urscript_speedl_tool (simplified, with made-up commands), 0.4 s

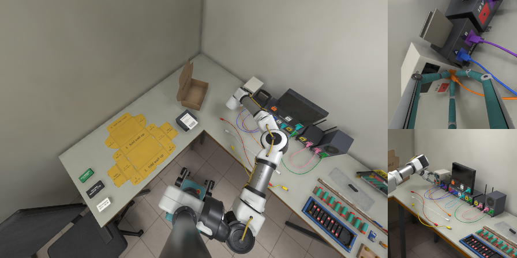R 416 882 613, 59 62 53, -46 79 -41, 19, tips 0 -13 199, 15 9 200, -15 8 200. Base. Camera 930, 0 93 37, 100 0 0

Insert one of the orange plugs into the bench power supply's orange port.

speedl(in_tool([0.004, 0.034, -0.088, -0.25, -0.16, -0.36]), a=5)
rq_move(221)
set_thumb([0.000, 0.004, -0.002])
set_index([0.000, 0.000, 0.000])
set_middle([0.000, 0.000, 0.000])
set_base([0.000, 0.000, 0.000])
